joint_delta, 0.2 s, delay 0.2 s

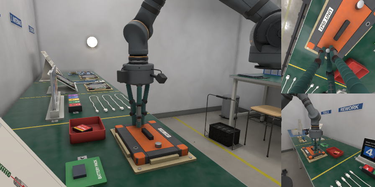R joints -6 13 40 108 -10 37 -38, 576 -29 43, 0 0 -100, -36 93 0, 16. Torso joints 743. Base. Camera 398 581 286, 26 -94 -22, -96 -27 0

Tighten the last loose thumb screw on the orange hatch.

R433597510480499512982490 B500500500
